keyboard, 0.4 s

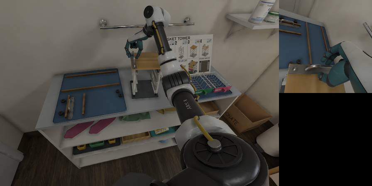R -18 365 637, -8 99 -7, -95 -5 31, 25, tips 15 27 124, 24 67 126, 6 66 125, -10 40 63, -22 40 56. Base. Head -43 43. Camera 627, 3 72 70, 100 -4 0

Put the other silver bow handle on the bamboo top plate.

> d1 r11 w1 x1 ring 0 0 2 little 0 0 1
